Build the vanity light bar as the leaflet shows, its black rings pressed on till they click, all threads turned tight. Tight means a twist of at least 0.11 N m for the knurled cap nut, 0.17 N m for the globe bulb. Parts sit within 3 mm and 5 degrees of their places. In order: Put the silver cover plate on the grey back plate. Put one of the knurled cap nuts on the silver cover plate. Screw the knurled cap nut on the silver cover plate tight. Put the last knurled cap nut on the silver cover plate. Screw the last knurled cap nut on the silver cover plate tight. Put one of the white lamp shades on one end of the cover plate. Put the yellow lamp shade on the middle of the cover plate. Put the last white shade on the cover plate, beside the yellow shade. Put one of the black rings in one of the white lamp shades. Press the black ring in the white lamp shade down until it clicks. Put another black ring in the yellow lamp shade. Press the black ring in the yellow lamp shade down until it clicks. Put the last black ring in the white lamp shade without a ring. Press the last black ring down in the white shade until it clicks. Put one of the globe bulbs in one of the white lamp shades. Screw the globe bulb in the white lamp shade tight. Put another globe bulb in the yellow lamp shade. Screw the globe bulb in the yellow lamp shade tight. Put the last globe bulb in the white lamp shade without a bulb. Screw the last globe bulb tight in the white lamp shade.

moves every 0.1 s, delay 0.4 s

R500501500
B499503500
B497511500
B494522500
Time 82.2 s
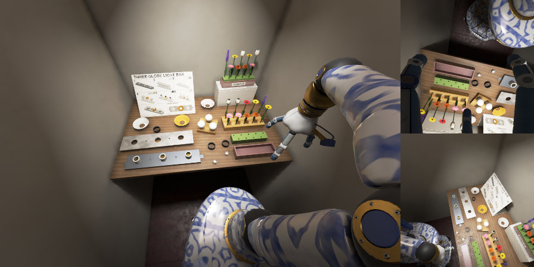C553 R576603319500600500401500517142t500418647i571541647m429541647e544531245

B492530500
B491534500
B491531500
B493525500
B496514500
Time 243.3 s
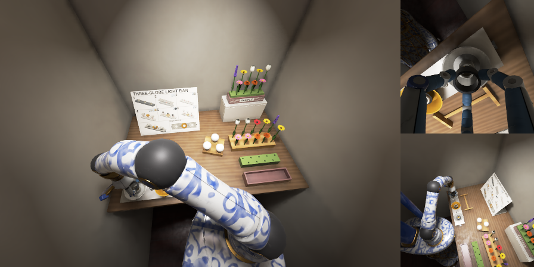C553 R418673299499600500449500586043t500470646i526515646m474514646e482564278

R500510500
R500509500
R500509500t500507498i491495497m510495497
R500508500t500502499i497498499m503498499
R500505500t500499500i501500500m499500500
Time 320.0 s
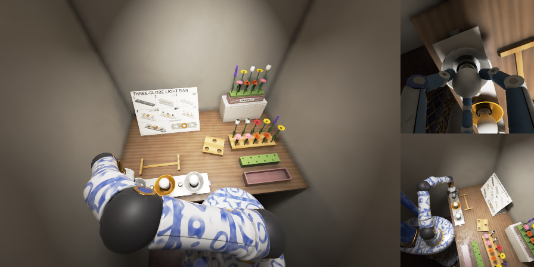C553 R418673298500600500582500557047t500468647i527515646m472516646e473570253

R500500500501466500500t500498500i501501500m497502500
R501501500500450499500t500496500i503502500m496502500
R501501501500442499500
R500501501500441500500
R500501500500441500500e506494513
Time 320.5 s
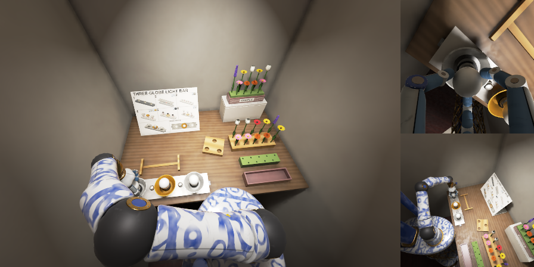C553 R418673298500600500591500541052t500466647i530517647m471517647e473570252

R500501500500441500500
R500501500500441499500
R500500500500441499500
R500501500500441499500
R500501500500441500500
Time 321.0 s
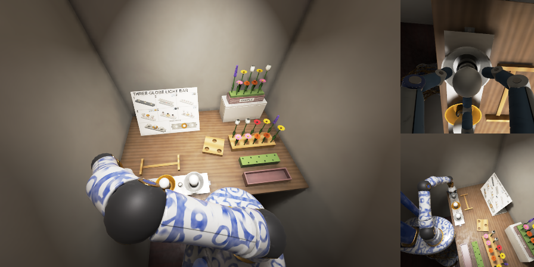C553 R418673298500600500522500597059t500462647i532518647m467519647e475566259

R500501500500441500500e506496514
R500501500500441499500
R500501499500441499500
R500501500500442499500
R501501500500442499500
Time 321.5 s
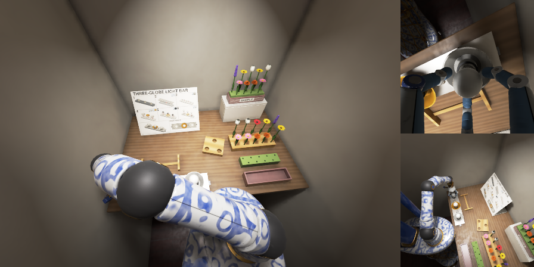C553 R418672298500600500419500559059t500462647i532519647m467519647e479564268

R501501500500441499500
R500501500500441500500e506500514
R500501500500441500500
R500501499500441499500
R500501500500441499500
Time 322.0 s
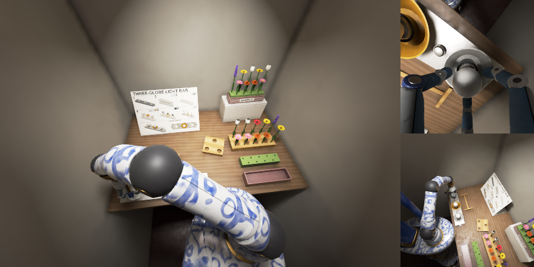C553 R418673298500600500405500468059t500462647i532519647m467519647e481563275

R500502500500442499500
R500501500500444500500t500503500i498499500m502499500
R501501500500459500500t500505500i496498500m504497500
R501501500500477500500t500505500i496498500e501500504
R500501500500496500500t500505500i496498500m504498500
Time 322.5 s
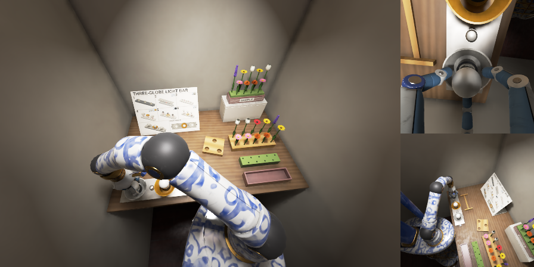C553 R418672298500600500481500402059t500462647i532519647m467519647e485564283

R500501500500511500500t500501500i496498500m504498500
R501501500500531500500i499499500m504498500
R500501499500549500500t500503499i497499499m502498499
R500501500500558501500t500507498i493497498m506495498
R500501500500559501500t500511497i489495496m510493496
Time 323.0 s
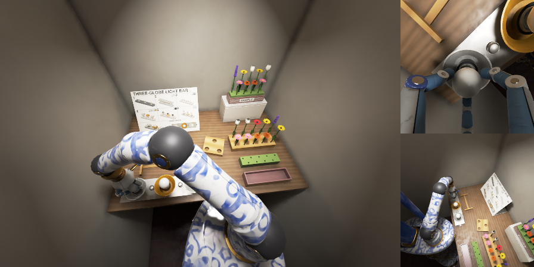C552 R418673298500600500538500407050t500467647i529516647m471517647e486565287

R500501500500559501500t500511497i489494496m511492496e494497482
R500501500500559500500
R500500500500559500500
R501500500500559501500
R501500500500559501500
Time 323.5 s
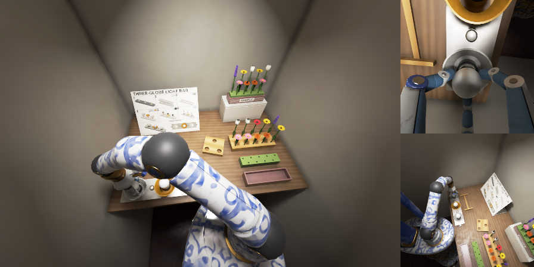C553 R419673298500600500451500413047t500468647i527516646m473517647e483564280

R501500500500559501500e493501482
R500500500500559501500
R500500500500559501500
R501500500500559501500t500509497m510491496
R501500500500559501500
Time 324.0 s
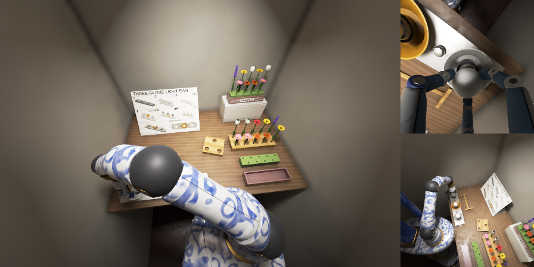C553 R419673298500600500400500500047t500469647i527516646m473517647e480564272

R501500500500559501500
R501500500500559501500e493505483
R501500500500559500500
R501500500500559500500
R501500500500559501500
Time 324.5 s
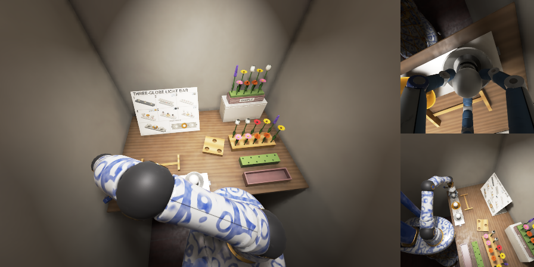C553 R419673298500600500442500581047t500469646i527516646m473517647e478565265

R501500500500559501500m509490495
R501500500500559500500e494508483
R500500499500556500500t500507498i492496497m507493497
R500500499500543500500t500503499i497499499m502498499
R501500499500528500500t500499500i501500500m500501500
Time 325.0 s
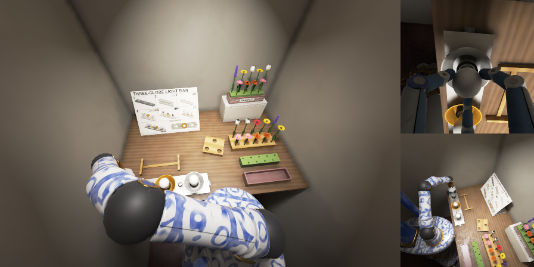C553 R419673298500600500552500585047t500468647i528516646m473516646e474568256

R501499500501513500500i501501500m499501500
R500500500501504500500t500498500i501501500m498501500
R500500500t500498500i502502500m498501500
Rt500496500i503502500m496502500
Ri503502500
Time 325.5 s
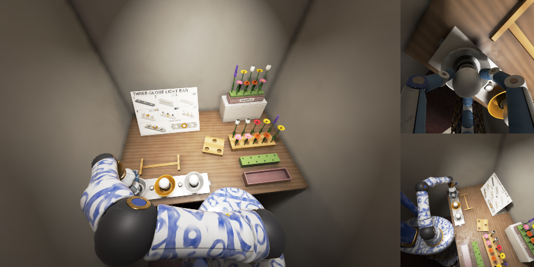C553 R419674298500600499597500526050t500467647i529516647m472517646e472571251

Rm497501500
R500501500500498500500
R501501500500491500500
R501501501500480500500
R501501501500463500500
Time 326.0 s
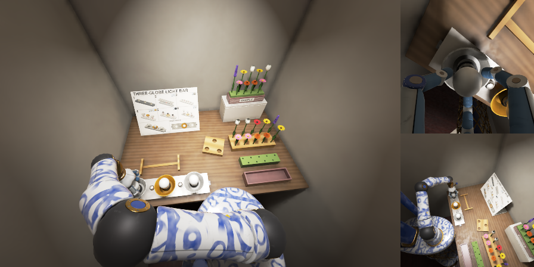C552 R418673298500600500597500525058t500463647i532518647m469519646e472571251

R500501501500449500500
R500501500500443499500e505493512
R500501500500442499500
R500501500500441500500
R500501500500441500500
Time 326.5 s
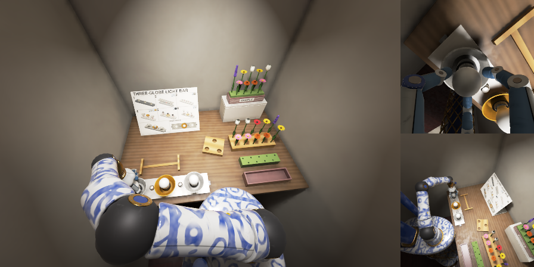C553 R419673299500600500580500560059t500462647i533519647m467519646e474569255

R501501500500441499500
R500501500500441499500e505496514
R500500500500441500500
R500501499500441500500
R500501500500441499500
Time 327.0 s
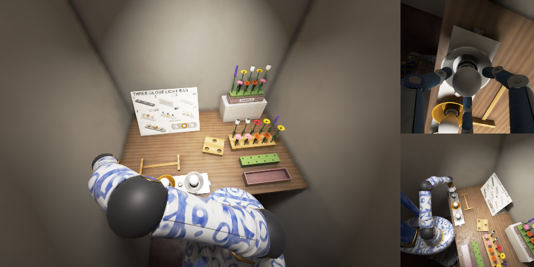C553 R419674298500600500488500599059t500462647i533519647m467519646e476566262

R500501500500441499500
R500501500500441499500
R501501500500441499500e505499513
R500501500500442499500
R500501500500442499500
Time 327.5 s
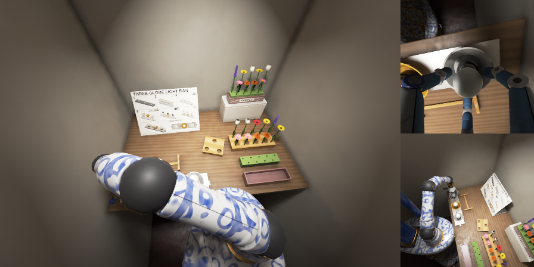C553 R419673299500600500407500538060t500462647i533519647m467519646e480564271

R500501500500441500500
R501501500500441500500
R501501500500441499500
R500502500500441499500
R500502500500441499500e505503513
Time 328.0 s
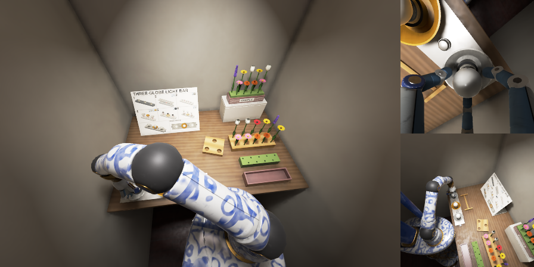C552 R419673299500600500421500438060t500462647i533519647m467519646e483564279

R500501500500445500500t500504500i497498500m502498500
R500501499500461500500t500505500i496498500m504497500
R500501500500479500500t500505500i496498500
R500501500500497500500t500505500i496498500m504498500
R500501500500513500500t500505500i496498500m504498500
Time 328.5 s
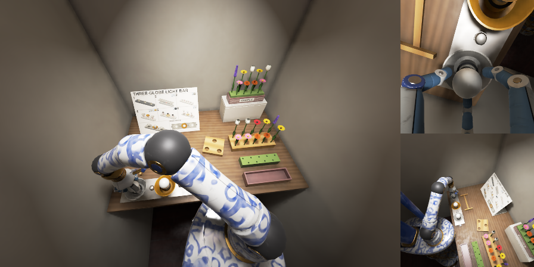C553 R419673299500600500515500401059t500462647i533519647m467519646e485565286

R501501500500534500500t500500499i496497500m500500501
R501501500500551500500t500503499i497498499m503498499
R501501500500560501500t500507498i493496498m507495498
R500501500500561501500t500510497i489495496m512492495
R500501500500561501500t500510497m512491495e493497481
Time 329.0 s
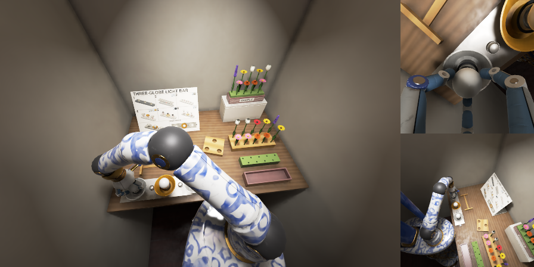C553 R418673299500600500529500404049t500468647i528516647m472517647e485565286

R500500500500561500500
R500500500500561501500i489495496m511491496
R500500501500561501500i489496496
R500500501500561501500
R500500501500561500500e494501482
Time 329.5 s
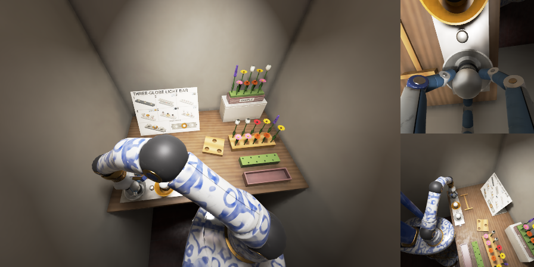C553 R419674298500600500431500428047t500469646i527515646m472518646e482564278

R500500501500561501500
R500500501500560501500i488496496m510490496
R501500501500560501500
R501500501500561500500
R501500501500561500500e493505481
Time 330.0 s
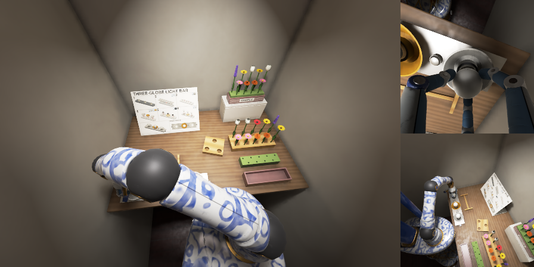C552 R419674298500600500404500528047t500469646i527515646m473517647e479564269

R501500501500561500500
R502500501501561501500
R502500501501561500500
R502499500500561500500
R502499500500561500500
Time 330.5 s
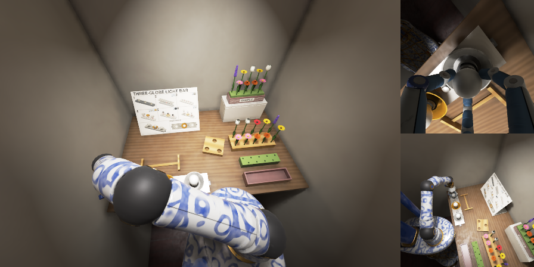C553 R418674298500600499480501598047t500469646i527515646m472517647e476567261

R502499500500561500500i487498496m509489495e494508482
R501499500500556500500
R501500501501535500500i485501496m507488496
hold
hold
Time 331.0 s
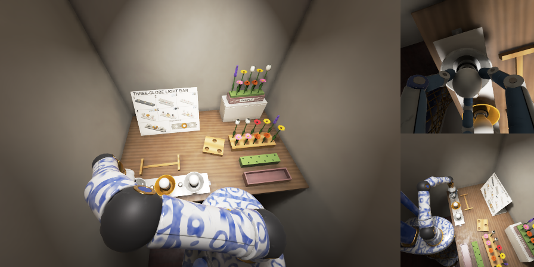C553 R419674298500600499571500571047t500469646i528514646m474518646e473569255

R501501500500501500500t500509498i488499497m508490497
R501500500t500504499i494500499m503494499
Rt500500499i500499500m499500500
R500500500t500499500i501500500
R500500500t500499500i502501500m498501500
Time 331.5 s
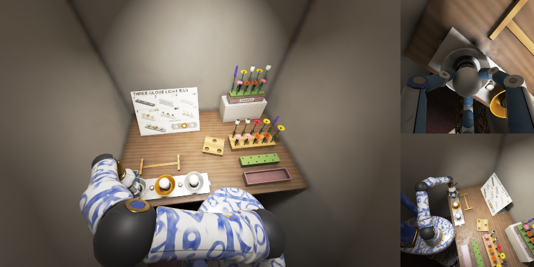C552 R419674299500600500596500527047t500468647i528514646m474517646e472572251

Rt500499500m498501500
Rt500497500i503502500m497502500
Rt500494500i505504500m494502500
Ri505504500
Ri503504500m496501500
hold
Re502497504
Rm499500500e505493511
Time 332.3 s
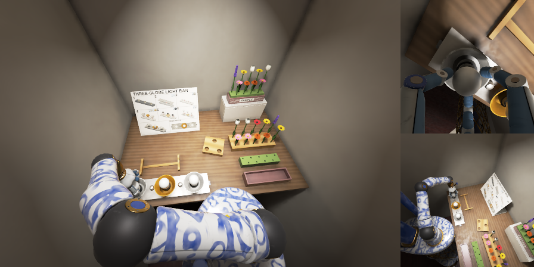C553 R419673299500600500597500526057t500463647i532516647m470520646e472572251

Re507490516
Re507490518
R500495500e509488515
R501485500e509487509
R502476500
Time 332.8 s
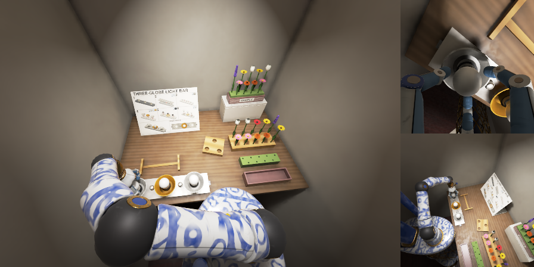C552 R419673299500600500597500526064t500460647i535520647m466521646e473569254

R503472499
R510469496
R520465492
R528465489
R531468489
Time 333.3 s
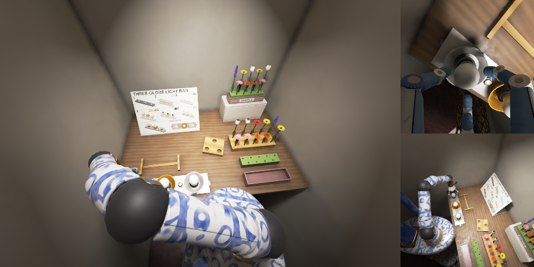C553 R419666299500600500597500526064t500460647i535520647m465521646e478563258

R527477490
R521487492
R513495495
hold
hold
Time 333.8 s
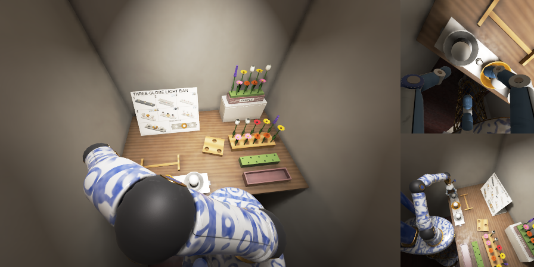C552 R430649294499600500597501526064t500460647i535520647m465521646e493548253

hold
hold
hold
hold
hold
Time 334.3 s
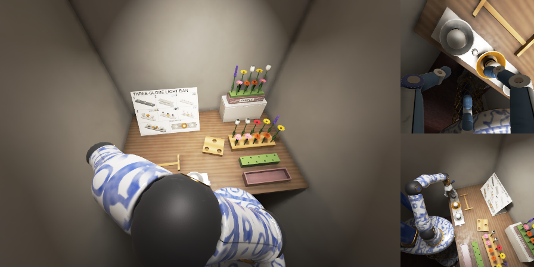C553 R435646293500600500597500526064t500460647i535520647m465521646e496546253

hold
hold
hold
hold
hold
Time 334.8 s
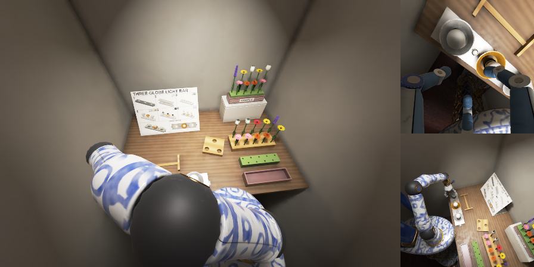C553 R435646293500600500597500526064t500460647i535520647m465521646e496546253

hold
hold
hold
hold
hold
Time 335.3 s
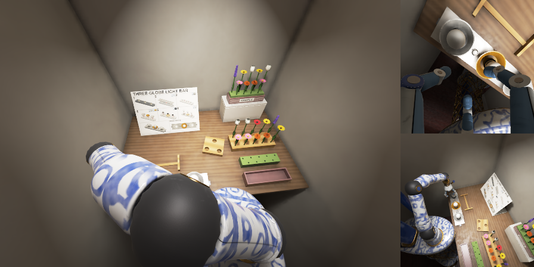C553 R435646293500600500597500526064t500460647i535520647m465521646e496546253

done
